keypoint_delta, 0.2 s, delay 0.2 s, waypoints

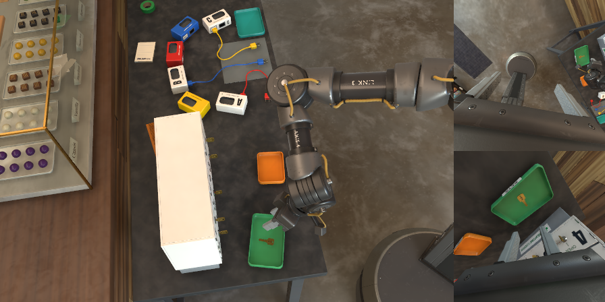R 28 1172 478, -52 85 5, -45 -23 -86, 42. L 375 767 206, 0 100 0, -73 0 68, 110. Camera 1298, -7 86 51, 100 8 0

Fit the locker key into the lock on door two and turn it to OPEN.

R516549472454460528479484514 L500500500500500499500500499
